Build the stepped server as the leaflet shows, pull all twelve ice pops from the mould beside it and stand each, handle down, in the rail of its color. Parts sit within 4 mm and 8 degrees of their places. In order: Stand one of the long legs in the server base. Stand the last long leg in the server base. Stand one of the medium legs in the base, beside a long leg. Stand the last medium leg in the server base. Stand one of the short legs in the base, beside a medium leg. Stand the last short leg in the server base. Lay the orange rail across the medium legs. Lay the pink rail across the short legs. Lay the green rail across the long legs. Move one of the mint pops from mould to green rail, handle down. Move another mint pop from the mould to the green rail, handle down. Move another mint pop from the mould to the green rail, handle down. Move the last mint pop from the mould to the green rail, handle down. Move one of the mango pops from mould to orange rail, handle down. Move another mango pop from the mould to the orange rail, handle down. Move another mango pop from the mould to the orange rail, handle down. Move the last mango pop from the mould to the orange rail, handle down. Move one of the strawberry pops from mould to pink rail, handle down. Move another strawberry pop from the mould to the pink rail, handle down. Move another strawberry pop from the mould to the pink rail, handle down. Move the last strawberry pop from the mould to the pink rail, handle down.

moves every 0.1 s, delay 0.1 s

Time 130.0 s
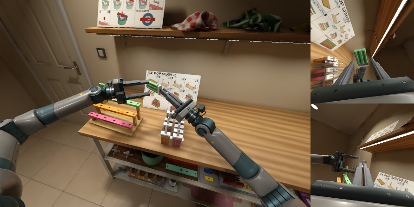C536 R507577384432468566570497571004e605627278 L490578391598498522499400497065e363584317 E514537

L502499498
R501498498501500501500 L504499498
L508499499
L515500501499499500500
L524500503
R501499499500500500500 L529499504
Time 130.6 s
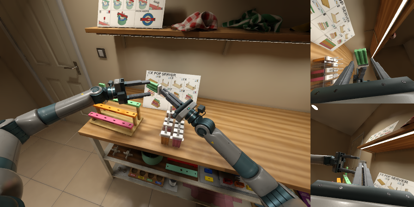C536 R507577384432467565570497571004e605627279 L492578391598498522499400497065e364584318 E514537

L526499504
L518499502
hold
L503498499
hold
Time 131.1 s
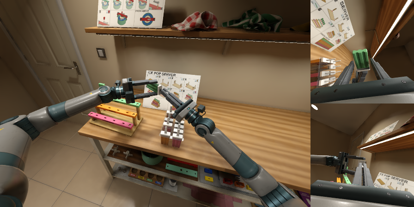C536 R506577384432467566570497571004e605627278 L500578393597498522499400498065e369585323 E514537

L501499499500500501492
hold
hold
hold
L501499498500500500486
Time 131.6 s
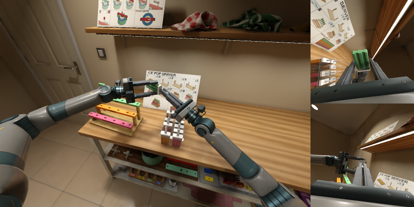C536 R507577384432467566570497571004e605627278 L501578393597499522500400498057e370584324 E514537

hold
hold
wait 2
R500498499500500500521 L501498499
R499498499 L500498499
L500498500
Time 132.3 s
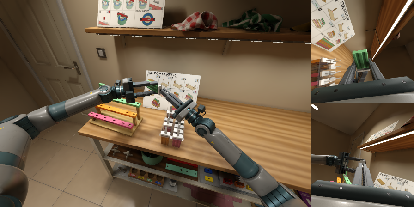C536 R507577384432467566570497571012e605627279 L501578393597499522499400498046e370584324 E514537

R500499498 L498499501
R506499493 L494498504
R513499486 L488499509501500501500
R518500481 L476500516504498506500
R518500481 L464503521508497513500
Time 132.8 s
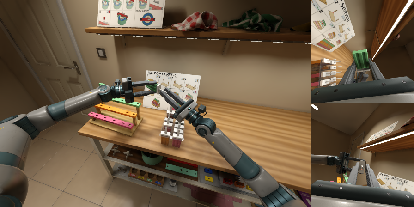C536 R508577382432468566570497571025e606627277 L499578395597499522500400498046e369584323 E514537

R513499486 L451506524514494523500
L443509523519493530500
L437510523522491535500
L436511523522490537500
L435509523522490537500
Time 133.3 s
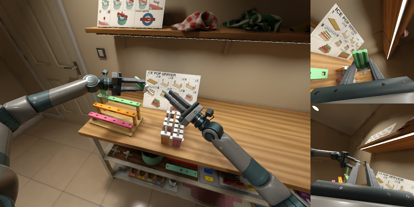C536 R512577378432468566570497571025e611628272 L479582405592524532532408478046e361568319 E514537

L435509523522490537500
L434508524522491537500
L433507524523491537500
L433506524523490537500
L435505523522490536500
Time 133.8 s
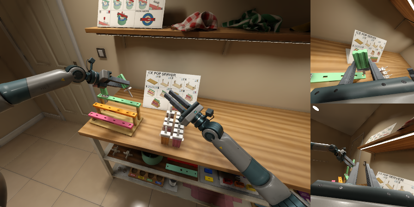C536 R513577378432468566570497571025e611627273 L450586416564552557576449461046e353555312 E514537

L442506520520491532500e495497493
L453509516516493527500e496500495
L471514509510496517500e499502498
L487517504505498509500
L497513500
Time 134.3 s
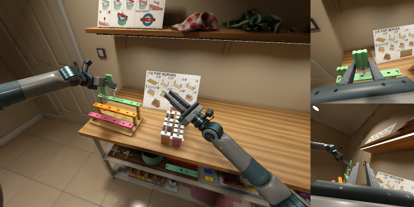C536 R513577378432468566570497571025e611627273 L427590425532555577593497464046e350554308 E514537

L500506499
hold
R501498498
hold
hold
hold
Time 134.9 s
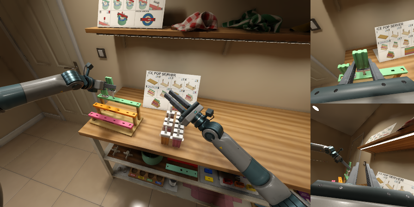C536 R513577378432468566570497571025e611627273 L426594425530555578593500464046e350555308 E514537

L502502499
L502505500
L502507500
L501507499
hold
L501502498
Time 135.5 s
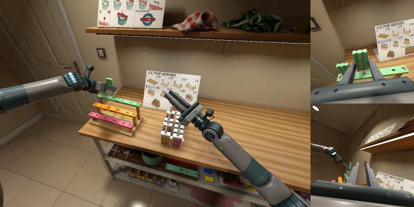C536 R513577378432468566570497571025e611627273 L426597425530555578593500464046e351556308 E514537

hold
hold
hold
L501505499
L501512498
L501522498
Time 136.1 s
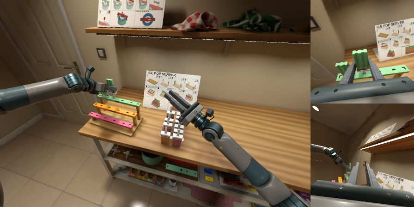C536 R513577378432468566570497571025e611627273 L426598426530555578593500464046e351556308 E514537

L501526498
L501525498
L501518499
L501509499
hold
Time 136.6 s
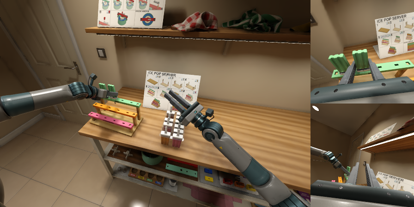C536 R513577378432468566570497571025e611627273 L427608425530555578593500464046e351559308 E514537

hold
hold
L500500498500500500500
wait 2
L501500499
L501500499500500500514
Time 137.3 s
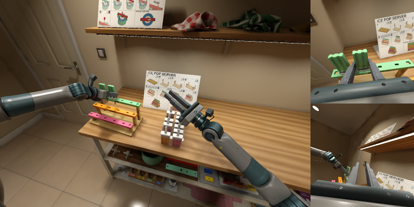C536 R513577378432468566570497571025e611627273 L426609425530554579593500464046e351560308 E514537

L501499498
hold
L500497497
L500496496
L498493492
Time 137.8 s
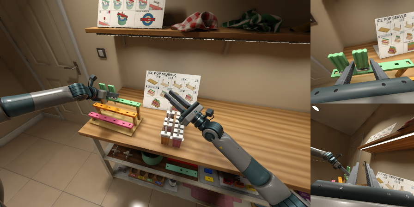C536 R513577378432468566570497571025e611627273 L426609425530554579593500464060e351560308 E514537

L496488487
L493478479
L492469475
L494459479
L498454488
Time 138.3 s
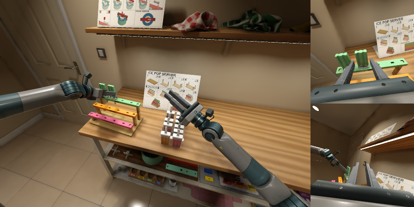C536 R513577378432468566570497571025e611627273 L424601418530554579593500464060e347558303 E514537

Re501498502 L501457496e499488499
L501467499499500500500
L500480499
hold
hold
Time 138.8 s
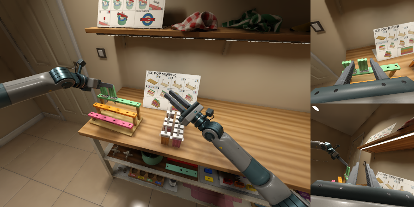C536 R513577378432468566570497571025e611627273 L423587417530555578593500464060e346554301 E514537

hold
hold
B500499500
B500490500
B500475500
B501460500
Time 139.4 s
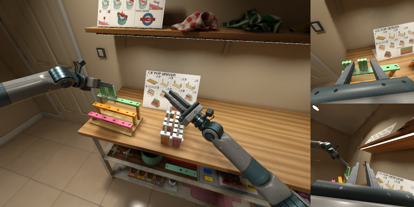C536 R513577378432468566570497571025e612627273 L424588417530555578593499464060e347553300 E514537

B501454500
B501458500
B500472500
hold
hold
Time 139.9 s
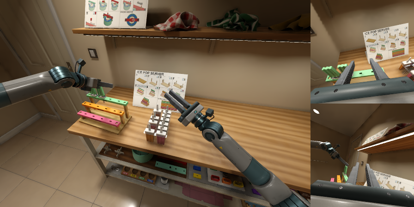C536 R512577378432467565570498571025e608627274 L422586417530555578593501464060e342553301 E514537

hold
hold
hold
hold
L503497498
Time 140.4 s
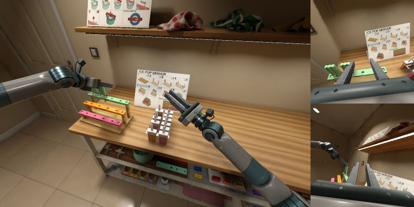C536 R513577378432468566570497571025e611627273 L423587417530555578593500464060e346553300 E514537

hold
hold
hold
hold
hold
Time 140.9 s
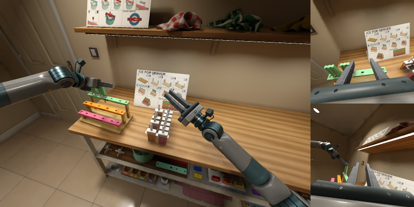C536 R513577378432468566570497571025e611627273 L423587417530555578593500464060e346553300 E514537

R500501499498499497500 L508500495500500500460
R498505501496498493500 L516503490499499500460
R497511503491496485500 L532508480498499501460
R498517505487494478500 L547511472497498502480
R499522506484492471500 L560514464496498502500
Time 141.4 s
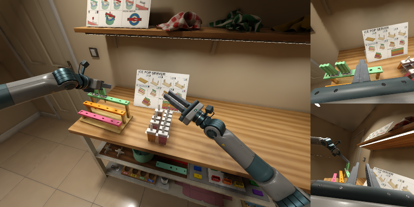C536 R512580379427479565567495574025e614624275 L430589413529556578594499465000e347554302 E514537

R499525506482491467500 L566516460495498502500e525503538
R500527505480491465500 L569518459495498502500e531503544
R500527504479491465500 L569518458495498502500e540502550
R502527504479491465500 L569518458495498502500e549505554
R503526503479490465500 L569517458495498501500e557506555
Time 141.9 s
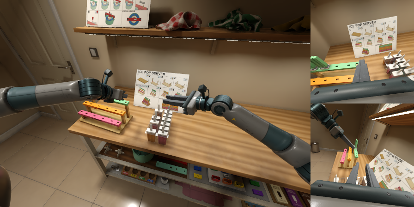C536 R511591382422533554553488584025e625593289 L457596396525562575595500468000e358555318 E514537

R504525502480490465500 L570518458494498501500e566508556
R505524502480490465500 L570518458495498502500e572509555
R506524502480491465500 L569519458495498502500e581511551
R507522502480491465500 L567519460495498502500e584512545
R507522501483492469500 L558519470495498501500e574512534
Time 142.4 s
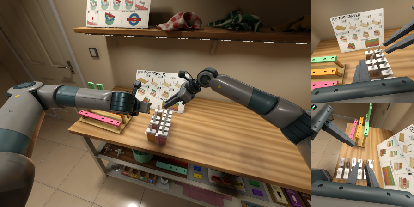C536 R512603384446580526535493594025e612567307 L486605378521568571596500472000e385559340 E514537

R506522499486494475500 L545520481496498501500e558513523
R505521499491496484500 L528517496
R502519499496498491500 L515515504
R502514498 L506510506
R500507498
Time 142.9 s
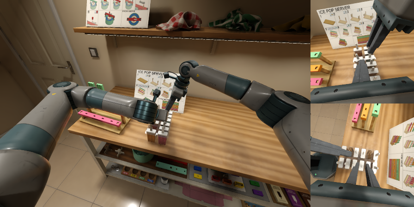C536 R514612384470595508526500596025e594556317 L502613374518571568597500474000e408563350 E514537

L501500500
hold
hold
R500505500500501500500 L501505504
R499513500 L503512512501501500500
R499525499 L506524523
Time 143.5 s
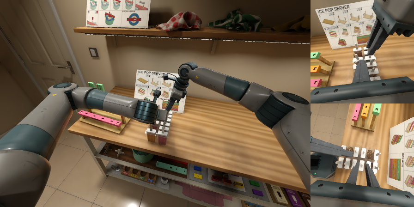C536 R514614384470595508527500596025e593557317 L502614375519571568596500474000e408565350 E514537

R499532499 L508531531e502518498
R500532499 L508531530e503515499
R501524499 L507525523
R501513499 L504518511
R501505498500500500474 L501516502
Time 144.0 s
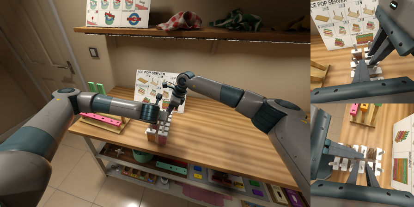C536 R514625384470595508527500596025e592564317 L505625386519571568596500473000e408570349 E514537

L499516497
L499515497
L499516497
hold
R500495499
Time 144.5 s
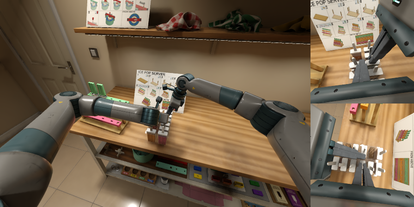C536 R514627385470595509527500596004e593565318 L505628388520568570596500473000e408574349 E514537

R500491499 L498516498
R500487499
R500484499
R500483499
hold
